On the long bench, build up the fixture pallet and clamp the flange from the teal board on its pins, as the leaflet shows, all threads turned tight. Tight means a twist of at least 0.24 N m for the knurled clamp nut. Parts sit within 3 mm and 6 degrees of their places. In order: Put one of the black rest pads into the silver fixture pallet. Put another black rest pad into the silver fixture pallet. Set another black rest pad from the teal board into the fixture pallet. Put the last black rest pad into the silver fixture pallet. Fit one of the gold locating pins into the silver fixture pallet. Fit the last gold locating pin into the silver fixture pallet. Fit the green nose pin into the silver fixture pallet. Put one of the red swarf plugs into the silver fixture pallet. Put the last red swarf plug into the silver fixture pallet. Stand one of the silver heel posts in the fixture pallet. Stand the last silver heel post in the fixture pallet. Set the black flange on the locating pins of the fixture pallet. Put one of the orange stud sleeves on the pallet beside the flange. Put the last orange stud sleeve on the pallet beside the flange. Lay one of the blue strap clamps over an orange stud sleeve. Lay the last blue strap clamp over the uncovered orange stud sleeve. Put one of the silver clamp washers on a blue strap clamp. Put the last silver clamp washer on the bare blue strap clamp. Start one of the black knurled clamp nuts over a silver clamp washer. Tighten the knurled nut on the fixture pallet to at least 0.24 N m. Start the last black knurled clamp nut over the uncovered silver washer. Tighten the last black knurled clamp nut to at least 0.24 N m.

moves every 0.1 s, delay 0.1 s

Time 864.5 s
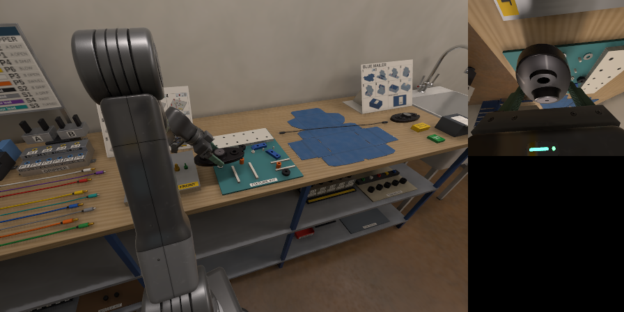C539 R483624409558579518471500596088e460518330

R461492498
R462493498
R462494498
R461494498
R460494498500499499500
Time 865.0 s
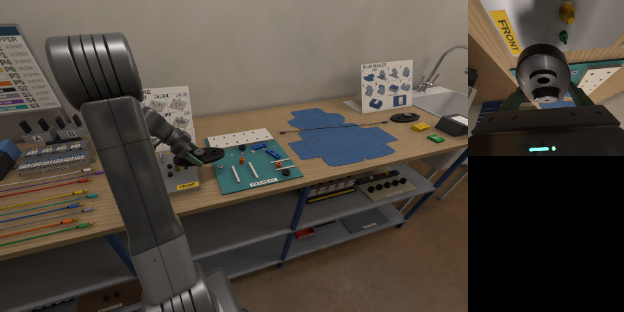C539 R463624408558579518471500596088e451519330

R459494498
R457494499
R452494499
R449495498
R451496498
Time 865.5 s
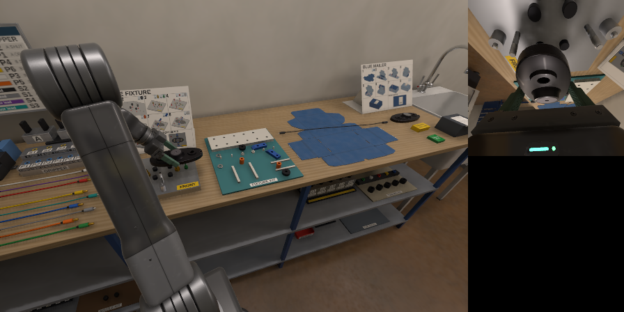C539 R439624407558580518470500596088e440524330

R458498498
R472504498
R485510499
R495513499
R498512500
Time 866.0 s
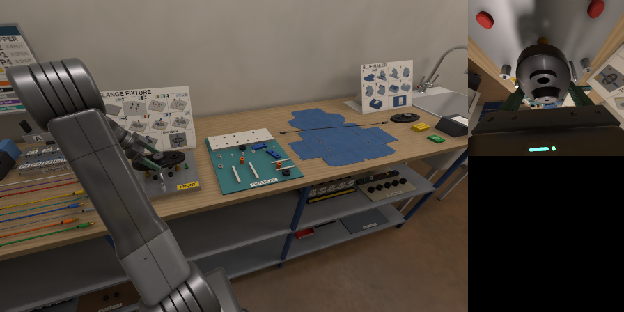C539 R426630406558580518470500595088e432529333

R500506499
R500499499
hold
hold
R500494499501500498500
hold
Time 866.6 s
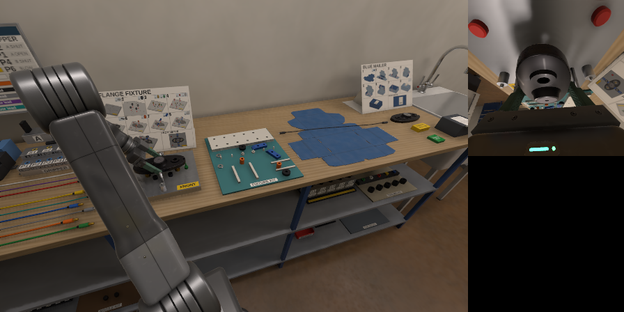C539 R426634407558579518470500595088e430531334

hold
hold
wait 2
R499499498
R499503498
R500506498
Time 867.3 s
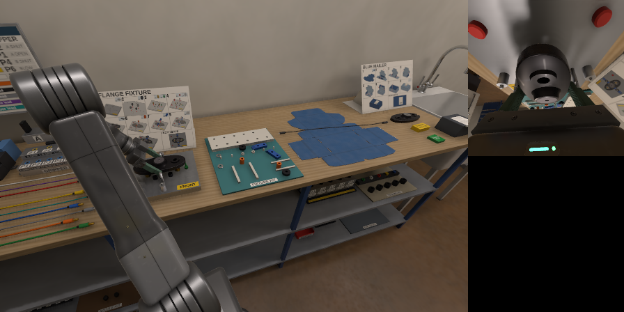C539 R426635406558579518470500595088e430531334

R500507499
R500507499501501499500
R499506499
R499501498
hold
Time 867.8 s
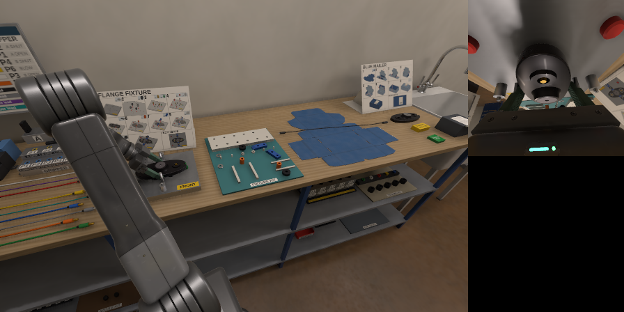C539 R426641407559579519471499596088e428534337

hold
R501501499500500500510
R501501499500500500507
hold
hold
hold
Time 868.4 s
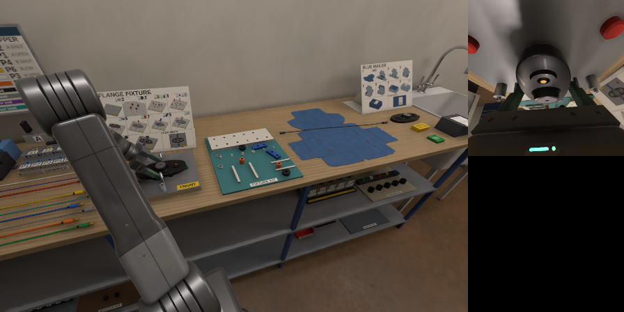C539 R426641407559579519471499596098e427534337

hold
hold
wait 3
R502499499
hold
hold
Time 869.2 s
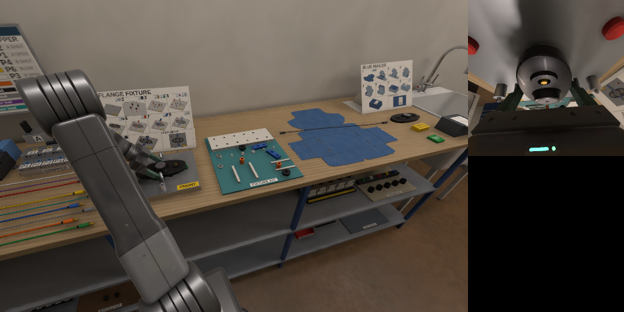C539 R426641407559579519471499596095e427534337

R501499500
hold
R501498500
R501489499
R501479499
R500470499
R501467499
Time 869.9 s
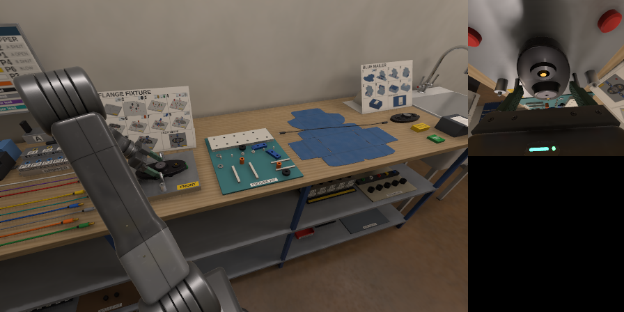C539 R427635407559579519471499596095e430531335

R504475500
R510487502500501500460
R524496505500503501460
R538499508500507503460
R550500509500517508500
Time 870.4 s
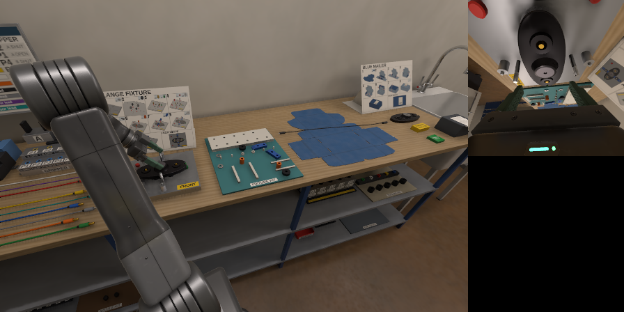C539 R431627408559579517473499596095e435528333

R557501510500526511460
R559501510501534514466
R558501511503538516500
R557501511506541517500
R557500512508542516500
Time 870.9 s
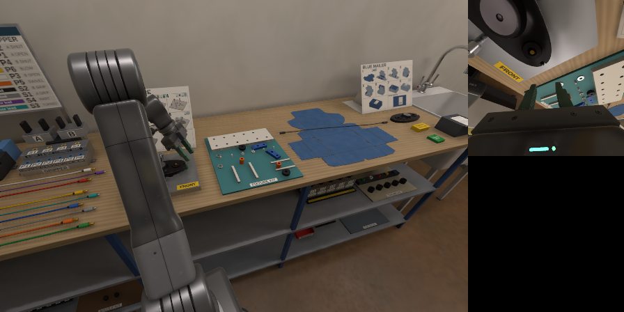C539 R460628414542590493523497597033e452526342

R556500514510542515500
R556501515511541514500
R557502515512537511500
R557504516511533509500
R553509514509525506500
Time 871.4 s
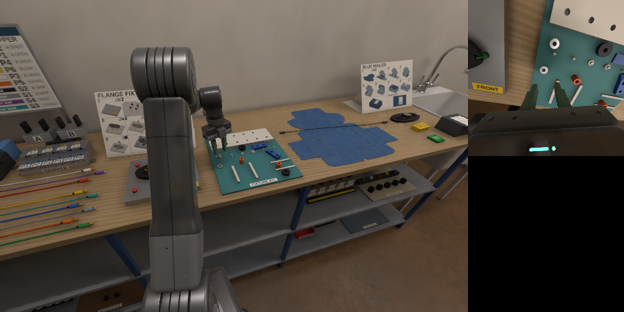C539 R490629422508599491584498554033e473526347

R547514512506516503500
R529518507503507501500
R513517503502502500500
R502511500
R500504498
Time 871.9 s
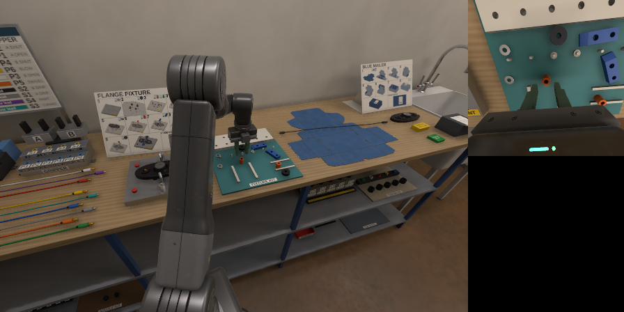C539 R510636428499600500596501529033e485531352

hold
hold
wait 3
R498499499
hold
hold
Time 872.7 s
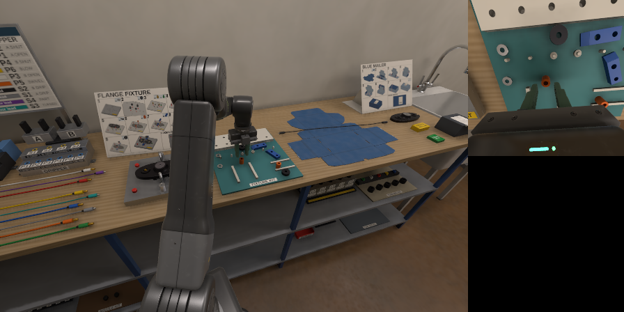C539 R510638428500600500596500529033e485531353

hold
R500508498
R500517498
R500518499
R499513499
R499506499
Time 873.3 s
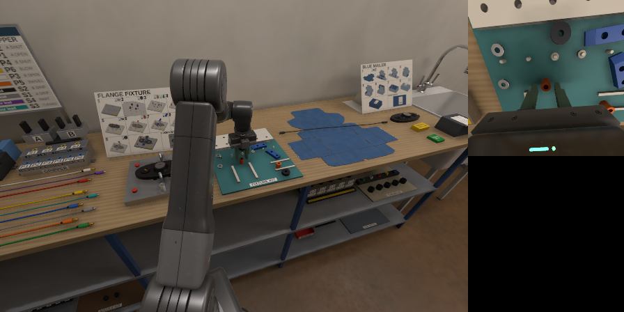C539 R510643428500600500596500529033e485533355

hold
R500499499
R500499498500500500476
hold
hold
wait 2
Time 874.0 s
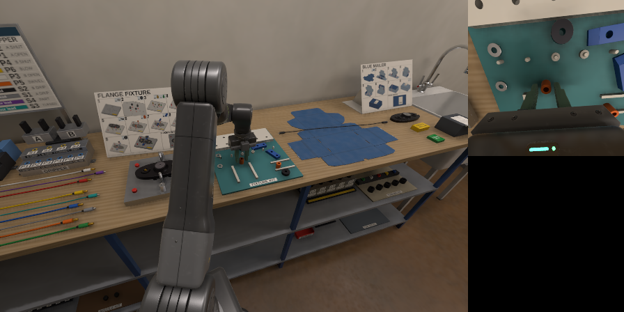C539 R510645428500600500596500529023e485534356

hold
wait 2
R499488499
R497475499
R488459498
R476450497
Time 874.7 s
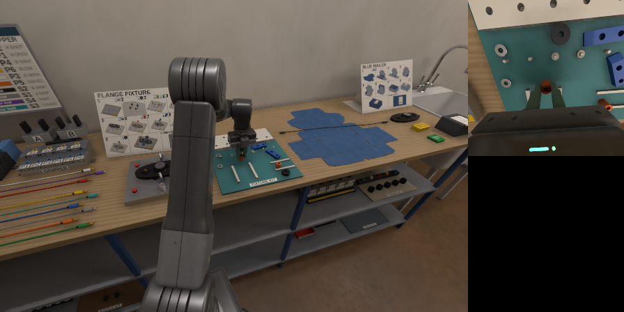C539 R509638428500600500596500529020e485532353

R460454497
R447464496
R438477496
R434486495
R433494495
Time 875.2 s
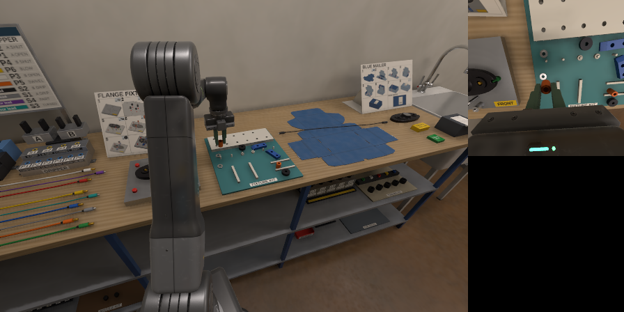C539 R480619426500600500596500529020e471523342

R433497494
R433499494
R432499494
R432500495
R434502495
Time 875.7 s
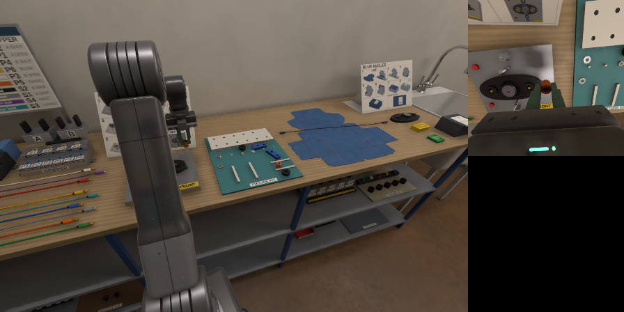C539 R447619424501600500596499529020e460523339

R441505495
R450507496
R468510498
R485512499
R497508499
